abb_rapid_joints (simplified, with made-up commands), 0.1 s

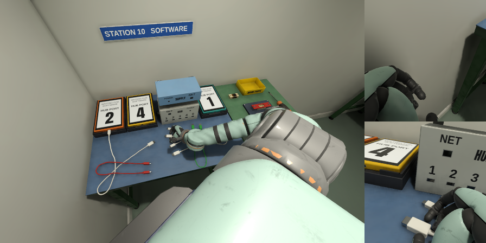R joints 5 59 -52 109 147 53 -54, 381 -294 0, 40 44 -80, 74 -67 0, 12, tips 14 22 91, 14 58 93, 5 36 62. L joints -48 12 -21 131 8 -53 86, 174 172 7, 19 -58 -80, -69 -66 31, 14, tips 14 -21 90, 14 -58 91, 5 -37 62. Torso joints 336. Base. Head -44 51. Camera 65 -54 658, 42 -43 -80, -69 -72 3
T_ROB_R: MoveAbsJ [5.3,59.1,-51.8,108.8,146.6,53.1,-53.9], v10, fine, tool0;
T_ROB_R: g_MoveTo 12.4;
T_ROB_R: Set_thumb [14.5,22.2,90.7];
T_ROB_R: Set_index [13.9,57.9,92.5];
T_ROB_R: Set_middle [5.0,36.5,62.2];
T_ROB_L: MoveAbsJ [-48.1,12.5,-21.2,130.8,8.3,-53.0,86.3], v10, fine, tool0;
T_ROB_L: g_MoveTo 13.8;
T_ROB_L: Set_thumb [14.2,-21.1,90.5];
T_ROB_L: Set_index [14.1,-58.2,91.2];
T_ROB_L: Set_middle [5.5,-36.7,62.0];
Set_torso [336.2];
Set_base [0.0,0.0,0.0];
Set_head [-43.9,51.4];

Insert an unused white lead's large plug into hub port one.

T_ROB_R: MoveAbsJ [5.3,59.1,-51.8,108.8,146.6,53.1,-53.8], v10, fine, tool0;
T_ROB_R: g_MoveTo 9.7;
T_ROB_R: Set_thumb [14.4,24.4,90.7];
T_ROB_R: Set_index [14.4,53.9,91.5];
T_ROB_R: Set_middle [5.0,36.5,62.4];
T_ROB_L: g_MoveTo 14.0;
T_ROB_L: Set_thumb [14.2,-20.3,90.2];
T_ROB_L: Set_index [13.9,-58.7,91.1];
T_ROB_L: Set_middle [4.7,-36.8,62.7];
Set_base [-0.1,0.1,0.0];
Set_head [-43.7,51.4];
